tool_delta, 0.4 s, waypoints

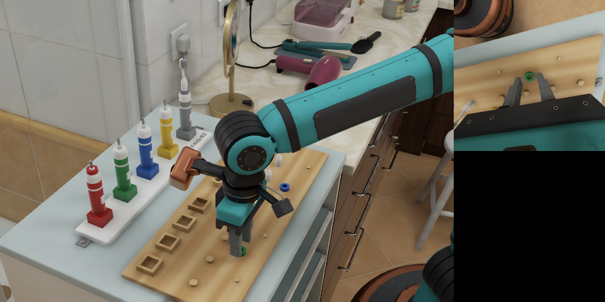R 33 709 708, 0 100 0, -45 0 -89, 32. Camera 735, 1 58 82, 100 -1 0

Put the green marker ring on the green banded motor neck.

R500500513
